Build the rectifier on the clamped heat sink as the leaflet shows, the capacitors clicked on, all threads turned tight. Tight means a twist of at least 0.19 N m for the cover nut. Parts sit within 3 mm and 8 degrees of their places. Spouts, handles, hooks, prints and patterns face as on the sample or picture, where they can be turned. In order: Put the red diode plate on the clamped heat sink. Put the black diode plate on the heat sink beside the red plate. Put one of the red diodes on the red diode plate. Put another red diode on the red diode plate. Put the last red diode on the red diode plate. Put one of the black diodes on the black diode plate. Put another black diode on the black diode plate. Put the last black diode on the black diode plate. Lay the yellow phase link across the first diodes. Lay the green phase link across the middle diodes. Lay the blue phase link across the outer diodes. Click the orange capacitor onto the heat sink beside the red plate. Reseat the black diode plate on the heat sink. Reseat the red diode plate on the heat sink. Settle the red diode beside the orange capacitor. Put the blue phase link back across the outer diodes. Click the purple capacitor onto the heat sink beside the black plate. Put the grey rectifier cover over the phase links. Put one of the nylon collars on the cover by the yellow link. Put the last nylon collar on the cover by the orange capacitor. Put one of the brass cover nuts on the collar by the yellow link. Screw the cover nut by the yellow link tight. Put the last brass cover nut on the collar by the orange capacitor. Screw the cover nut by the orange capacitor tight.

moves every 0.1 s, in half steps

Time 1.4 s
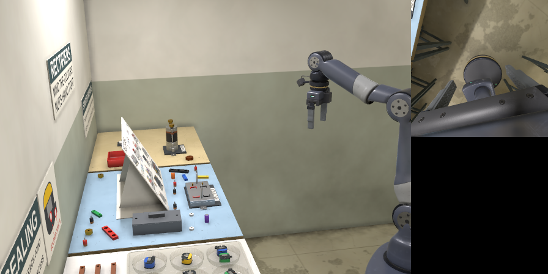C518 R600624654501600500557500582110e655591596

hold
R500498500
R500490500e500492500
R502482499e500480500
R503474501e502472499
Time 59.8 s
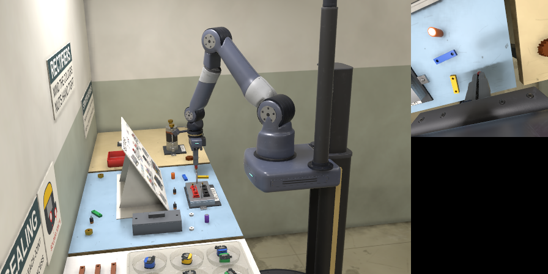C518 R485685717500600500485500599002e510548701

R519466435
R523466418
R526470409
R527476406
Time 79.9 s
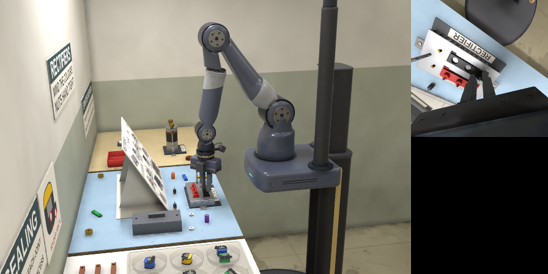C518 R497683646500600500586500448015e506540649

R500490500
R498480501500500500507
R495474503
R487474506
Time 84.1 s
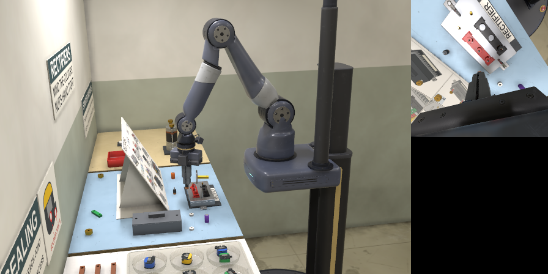C518 R479674642500600500595500470002e510537649

R562480547502470499500
R563504545502470499500
R553522537500474500500
R540532528500480500500
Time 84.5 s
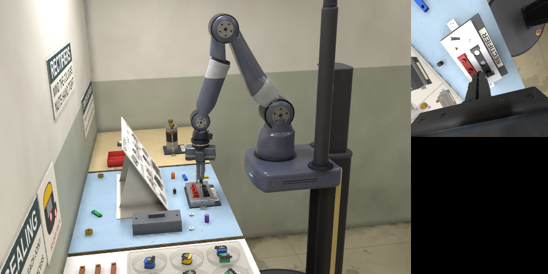C518 R493675652500600500600500493002e515533655

R525530517502486499500
R512520507
R504510502500498500500
hold
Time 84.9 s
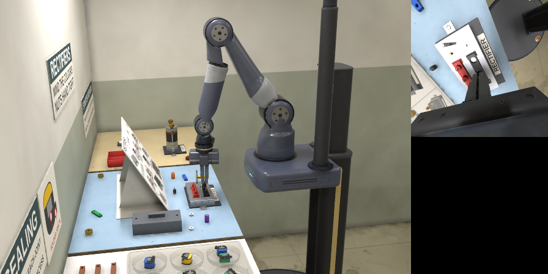C518 R496679653500600500600500498002e510536655

hold
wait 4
R500504500
R500508500
R501508504
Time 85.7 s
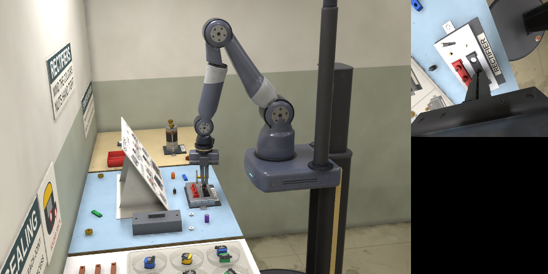C518 R496680653500600500600500498002e509537655

R502508506
R502512503
R500516500
R500516500
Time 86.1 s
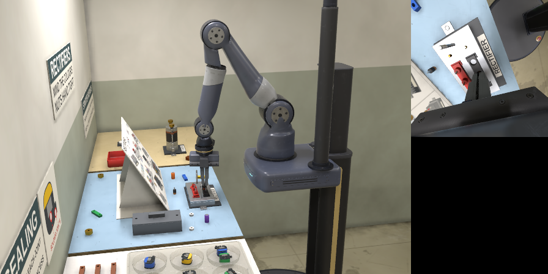C518 R496681654500600500600500498002e507539655

R500520500
R500524500
R500528500
R500530500
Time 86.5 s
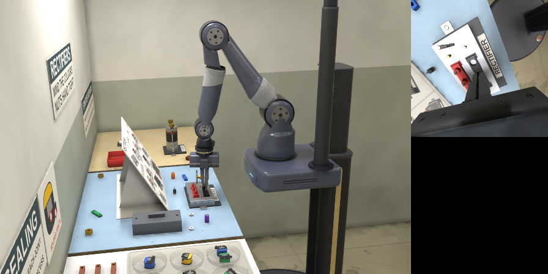C518 R496682654500600500600500498002e506540655

R500532500
hold
hold
R500520500
R500514500
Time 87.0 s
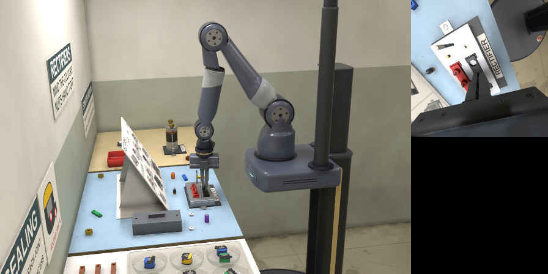C518 R496683654500600500600500498002e505540655

R500506500
R500502500
R500500500
R500500500500500500513
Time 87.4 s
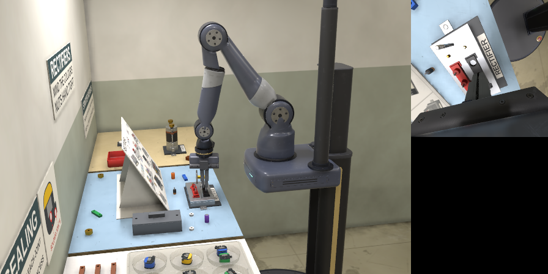C518 R496683654500600500600500498002e505540655

hold
hold
hold
hold
hold
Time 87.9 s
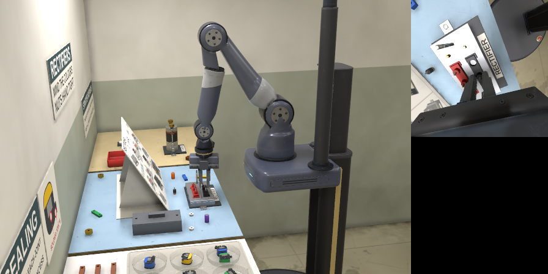C518 R496683653500600500600500498015e505540655

R501490502
R501482502500500500507
R497476502500498500500
R487472506500492500500
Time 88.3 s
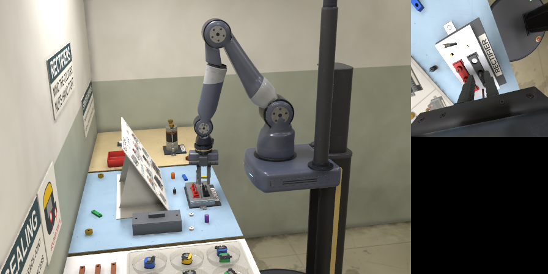C518 R495679654500600500600500500022e508537655

R467476512500484500500
R447484518500476500500
R433492522500470500500
R424498523500466500500
